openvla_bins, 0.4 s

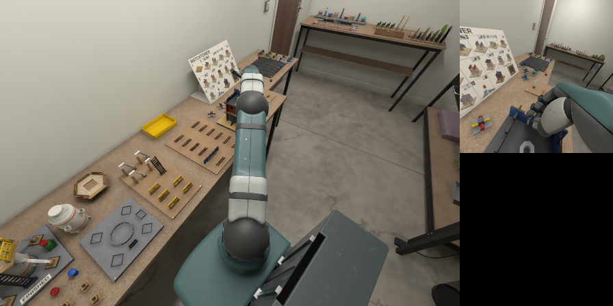R 71 -354 1039, -37 38 85, 59 -61 53, 0, tips 15 39 123, 24 52 125, 6 53 125. Base. Head -45 50. Camera 732, 0 -64 -77

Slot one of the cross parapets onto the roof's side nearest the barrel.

128 125 126 126 127 124 0 128 128 128 128 128 128 128 128 128 128 128 128 128 128
